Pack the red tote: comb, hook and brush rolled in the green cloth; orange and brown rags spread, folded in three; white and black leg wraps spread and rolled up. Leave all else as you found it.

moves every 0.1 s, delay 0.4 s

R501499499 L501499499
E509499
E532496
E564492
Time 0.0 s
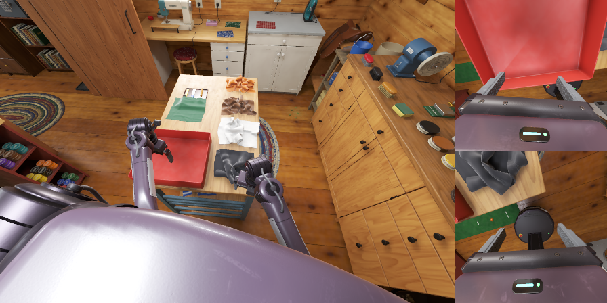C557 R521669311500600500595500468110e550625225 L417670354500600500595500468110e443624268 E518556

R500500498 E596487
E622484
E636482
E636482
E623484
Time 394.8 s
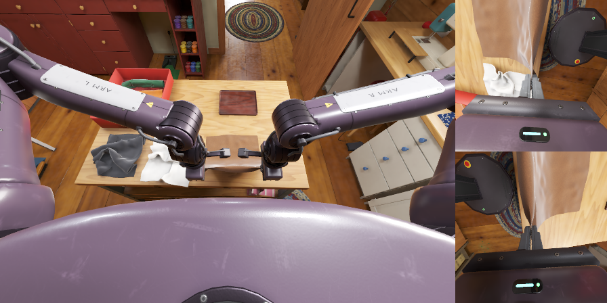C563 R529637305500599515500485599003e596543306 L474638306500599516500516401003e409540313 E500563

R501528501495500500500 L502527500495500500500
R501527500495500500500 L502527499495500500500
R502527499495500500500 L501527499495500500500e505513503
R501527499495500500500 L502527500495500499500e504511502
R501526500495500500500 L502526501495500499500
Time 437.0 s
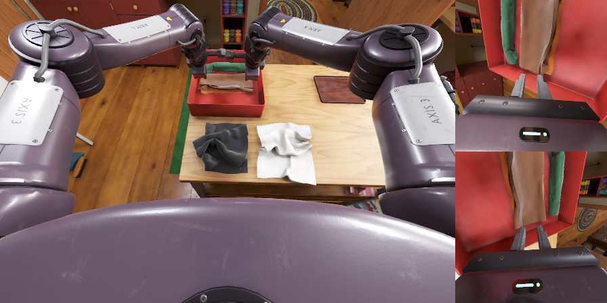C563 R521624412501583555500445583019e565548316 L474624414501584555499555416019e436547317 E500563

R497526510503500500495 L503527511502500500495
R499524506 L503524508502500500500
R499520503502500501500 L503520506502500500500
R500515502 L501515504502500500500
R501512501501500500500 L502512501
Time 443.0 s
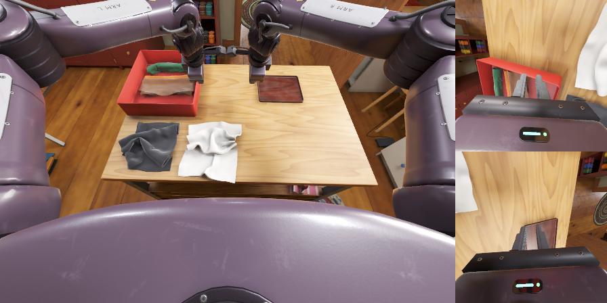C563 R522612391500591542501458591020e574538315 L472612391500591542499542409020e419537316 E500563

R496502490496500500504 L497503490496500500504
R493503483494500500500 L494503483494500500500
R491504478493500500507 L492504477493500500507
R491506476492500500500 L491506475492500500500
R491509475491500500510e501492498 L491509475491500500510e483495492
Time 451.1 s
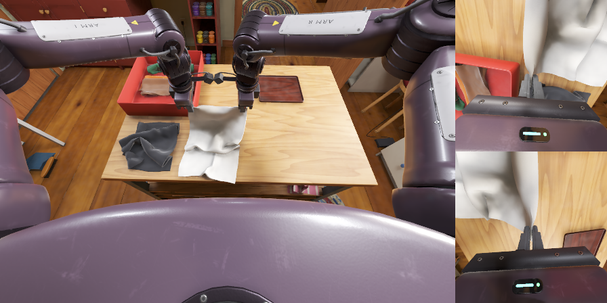C563 R513620362500598517501483598005e572530314 L463619363500598517499517402004e408531310 E500563

R505462509508500500500e511477485 L506462509508500500500e497475486
R506463510508500500500e509474483 L506463510508500500500e500472484
R505462512508500500500e506471480 L505462512508500500500e500474484
R505462513508500500500e506475481 L505462513508500500500e500480486
R505463514508500500500e507481483 L505462515508500500500e500483487
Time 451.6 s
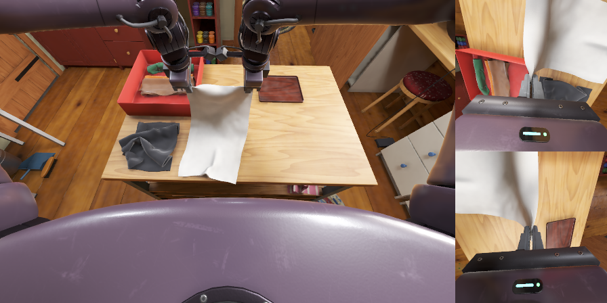C563 R516595366500594534501466594004e577516307 L466595366500594534499534406004e407517304 E500563

R505463516509500500500e507483484 L505462516509500500500
R505463517509500500500 L505463517509500500500
R505463518508500500500 L505464519508500500500e505481487
R505464519508500500500 L505464520508500500500e508478484
R504464521509500500500 L505464521509500500500e507481486
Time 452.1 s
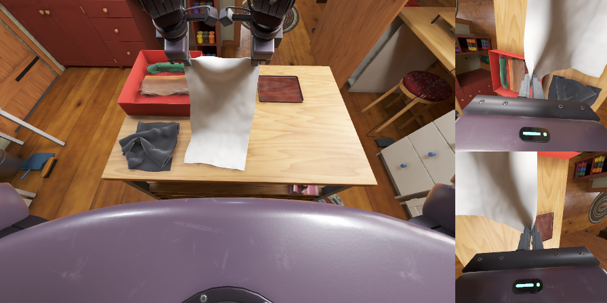C563 R519576371500588547501453588004e578505300 L469575372501588547499547412004e410507299 E500563

R504465522509500500500 L505465521509500500500e506486490
R504466524509500500500 L504466523509500500500e506488492
R504467525508500500500 L504467525508500500500
R504467526508500500500 L504467527508500500500
R503468528509500500500 L504468528509500500500
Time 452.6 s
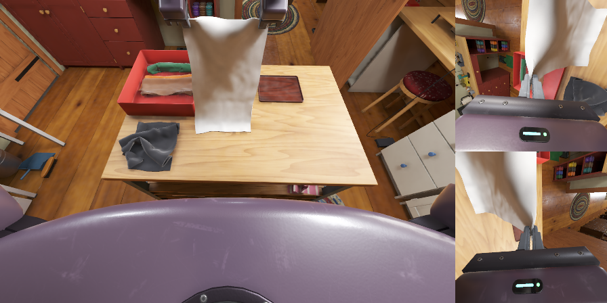C563 R521555381500580560501440580004e577500296 L471555382500580560499560420004e415500295 E500563

R504469528509501500500 L504469528509500500500
R503472527508501500500 L503472527508500500500
R502475525507500500500 L502476525507500500500
R502480523506500500500 L502480523507500500500
R502483521506500500500 L502483521506500500500
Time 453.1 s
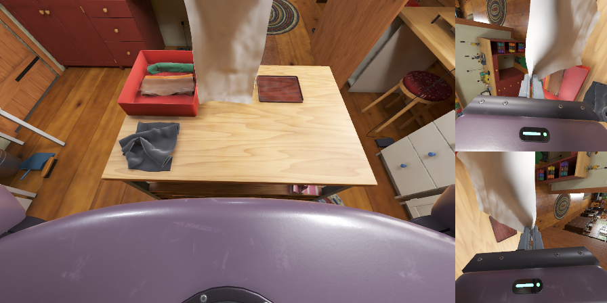C563 R524536394500569572501428569004e573498295 L473536395501569572499572431004e423497296 E500563

R501486518505500500500 L502486517504500500500
R502489515504500500500 L502489515504500500500
R501492512503500500500 L501492512
R500495509502500500500 L501495509502500500500
L501498506
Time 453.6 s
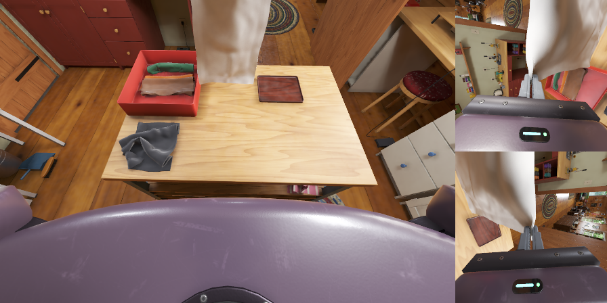C563 R526523406501560580501420560004e568498297 L475523406501560580499580440004e430497298 E500563

R500501503
hold
hold
hold
hold
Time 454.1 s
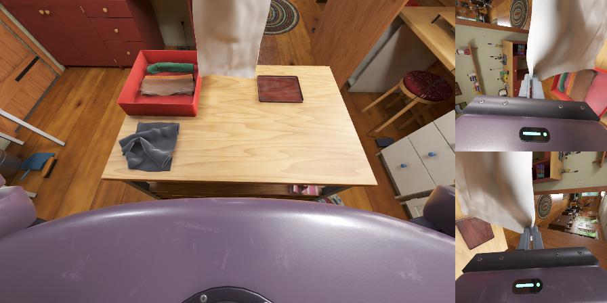C563 R526520410501557582501418557004e567499298 L475519410501557582499582443004e432498299 E500563

hold
R499500503
hold
hold
hold
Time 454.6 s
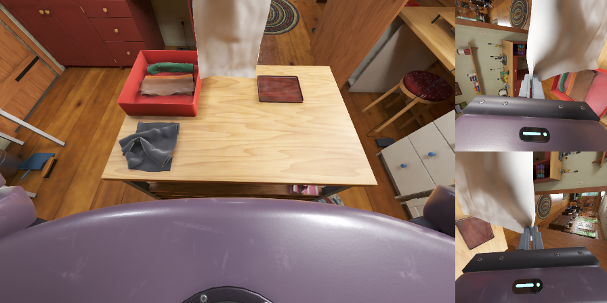C563 R526520410501557582501418557004e567499298 L475519410501557582499582443004e432498299 E500563

hold
R500501502
hold
hold
hold
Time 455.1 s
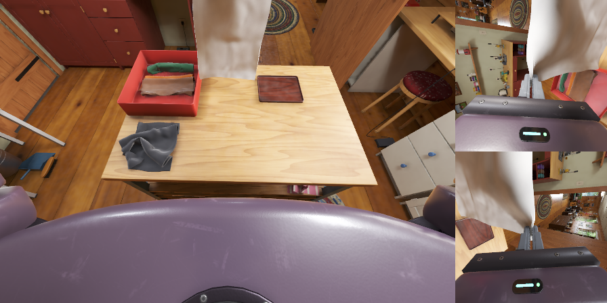C563 R526519410501557582501418557004e566499298 L475520410501557582499582443004e432498299 E500563

hold
hold
hold
hold
hold
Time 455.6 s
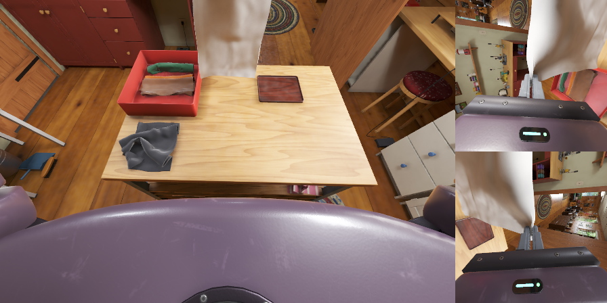C563 R526519410501557582501418557004e566498298 L475519410501557582499582443004e432498299 E500563

hold
hold
hold
hold
hold
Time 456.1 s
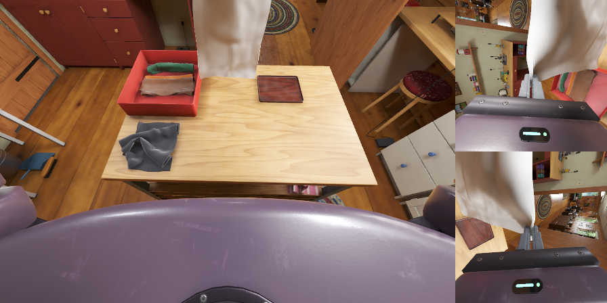C563 R526519410501557582501418557004e566498298 L475519410501557582499582443004e432498299 E500563

hold
hold
R500504506 L500504506
R500507511 L500507510
R500511516501500500500 L501511516501500500500
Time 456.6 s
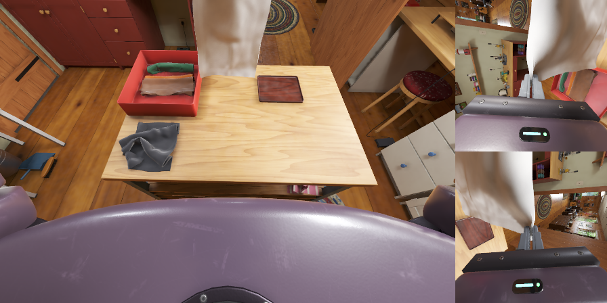C563 R526519410501557582501418557004e566498298 L475520410501557582499582443004e432498299 E500563

R501513520 L501513520
R501514521501500500500 L502514521501500500500
R500514520502500500500 L502514520502500500500
R500514519 L501514520
R501513519 L501513520
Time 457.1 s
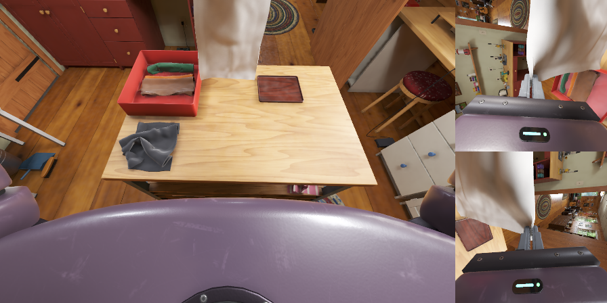C563 R526523415501557582501418557004e565501301 L475523415501557582499582443004e434501302 E500563

R501513520501500500500 L501513520501500500500
R501514521502500500500 L501514521502499500500
R500514521 L501514522
R501514521 L502514522501500500500
R501514521501500500500 L502513522
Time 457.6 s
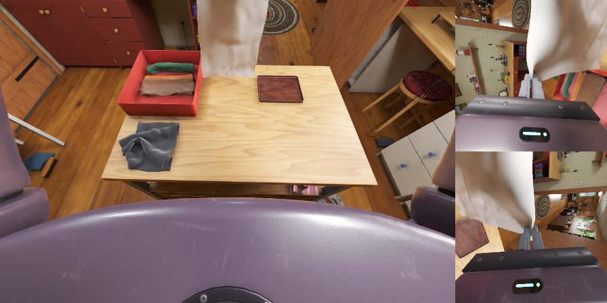C563 R527530425501555583501417555004e561507306 L476530425501555583499583445004e440507307 E500563

R501514521 L501513521502500500500
R500511518501500500500 L501511519
R500508513 L501509513
R500511499 L500511500
R500514487e535481488 L500514487
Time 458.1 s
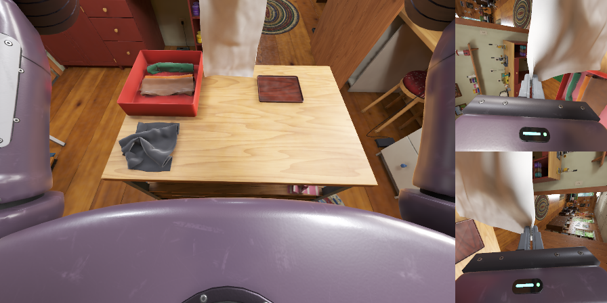C563 R528538434500554584500416554004e554515310 L477537435501553585499585447004e448516311 E500563

R499513481e536481486 L500513481e461476488
R499515480 L500514480
R500516482500500500500 L500516482499500500500
R500516484 L501517483
R499516484 L501517483
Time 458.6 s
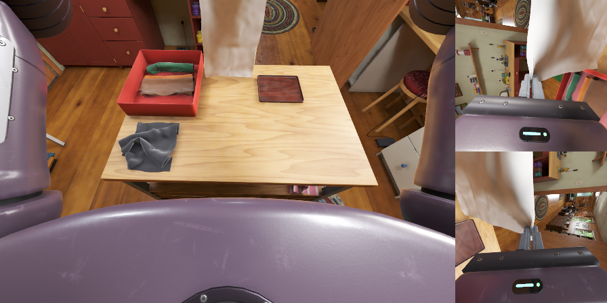C563 R528543431501553585501415553004e561513309 L477543431501552585500585448004e440514310 E500563

R499516482 L500517483
R500516481 L500515482
R500516481 L500515481
R500520481499500500500 L500520480498500500500
R500524480497500500500e516494490 L500525479497500499500e483493491
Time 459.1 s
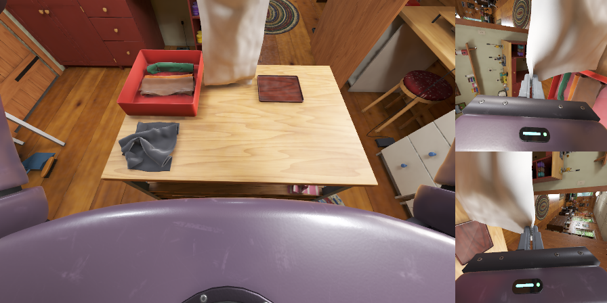C563 R528551420501553585501415553004e573511305 L477551420501553585499585447004e429511308 E500563

R500526479496500500500 L500526479497501499500
R499526477496499500500 L499526478497501500500
R499526477497499501500 L500526478496500500500
R499525478497500501500 L501525478496500500500
R500525478497500500500 L501525478497500500500
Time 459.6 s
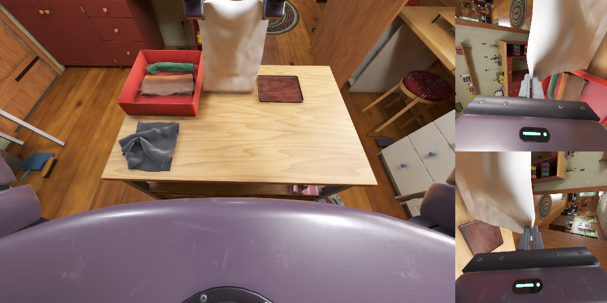C563 R528562407500555583501417555004e580511303 L477562408502555583500583445004e420510305 E500563

R500526477496500500500e512498492 L500526477497500499500
R500526477496499500500e511498492 L499526477496501499500
R499525478497499500500e511500493 L499526478496501500500e491497494
R499525478497500501500e510501494 L500526478497500500500
R500526477496500501500 L501525477497500499500
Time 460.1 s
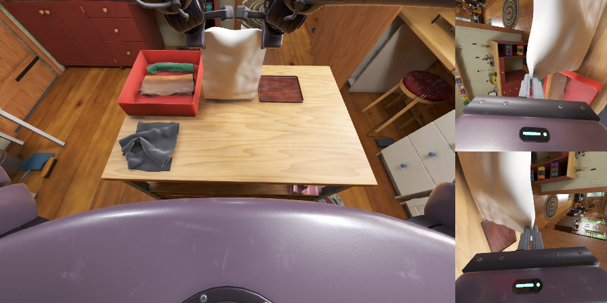C563 R527575394499560580501420560004e587514301 L477575394502560580500580440004e415512305 E500563

R501526477496500500500 L500526477496500499500
R500525477496499500500 L500525478496501500500
R499525478496499500500 L500526477496501500500
R499526477496500501500 L500526477496500500500e497499498
R500526477497500501500e504500497 L500526477496500500500e499499499
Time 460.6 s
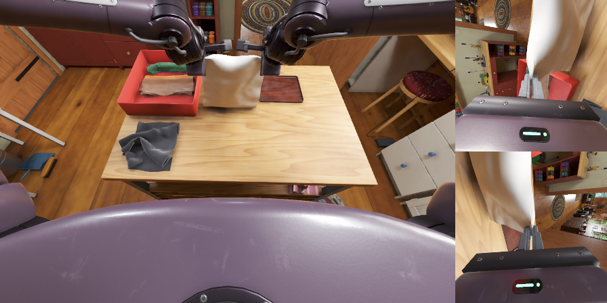C563 R527588380498565576501424565004e590516300 L477588381503564576500576435004e411514305 E500563

R500526477496499500500 L501525477496501500500e498501500
R499525477496499500500 L500526477496500499500e498503501
R500525477496500500500 L499526478496500499500e499503501
R500526478496500501500 L500526477496501500500
R500526477496499501500 L500525477497501500500
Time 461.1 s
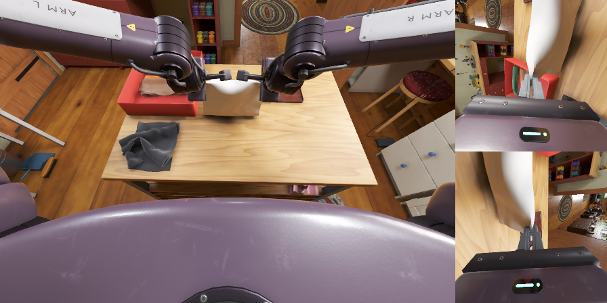C563 R527602367497569572501428569004e593519300 L477602367504569572499572431004e411517306 E500563

R500525477497499500500 L500525477497500500500
R500525477497500500500 L500526477496500499500
R500526477496500500500 L500526477496500499500e506505505
R499526477496499501500e501513504 L500526477496501500500e508505505
R499525477496500501500e504519504 L500525477496501500500e508507506
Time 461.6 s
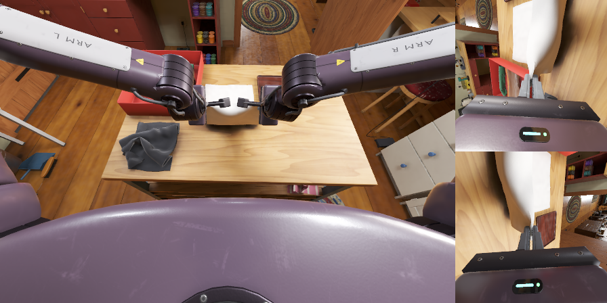C563 R527615353495574568501432574004e593524302 L477615354505573568499568426004e411522309 E500563

R501525477496500500500 L500525477497500499500e508510507
R501525477497499500500e500517504 L499525477497500499500e510511508
R500526477497499501500e504524503 L499526477496501500500e511512508
R500526477497500501500e502523503 L500526477496501500500e512514508
R501525478497500500500 L499525478497500500500
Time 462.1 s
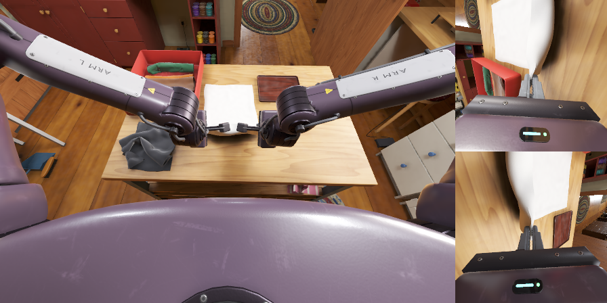C563 R527628340495578563501437578004e593533305 L477628340507577563500563422004e414528312 E500563

R501520481497499500500 L499520481498500500500e506521506
R500515485 L499515486e501523504
R500514487 L498514488
R501514488 L498514488
R502514488 L498514488
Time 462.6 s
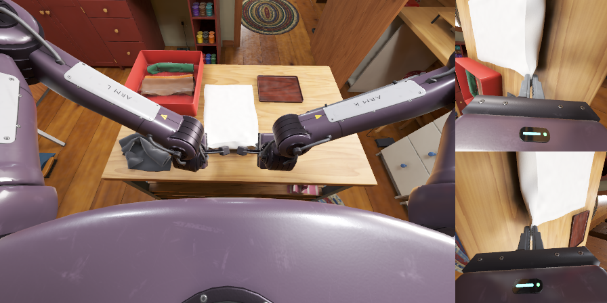C563 R527640327493581559501441581004e594543307 L476640327507580559499559419004e418537316 E500563

R502512489 L499513489
R501508494500500500500 L499509495
R501505499 L498504500
hold
R502503502
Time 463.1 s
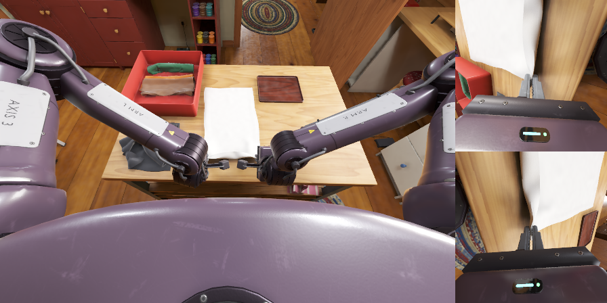C563 R527646319493581559501441581004e592548309 L476646319507580559499559419004e421546318 E500563

hold
R502503502500501500510 L498503503500500500510
hold
L498503502
hold
